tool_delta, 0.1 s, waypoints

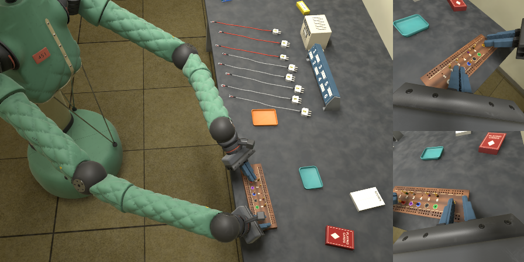R 236 1243 475, 70 64 33, 43 0 -90, 20. L 204 1227 635, 53 66 -53, -71 0 -70, 2. Camera 2075, 0 83 56, 100 -1 0

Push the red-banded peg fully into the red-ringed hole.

R495500504500499500500 L497500502501500500498
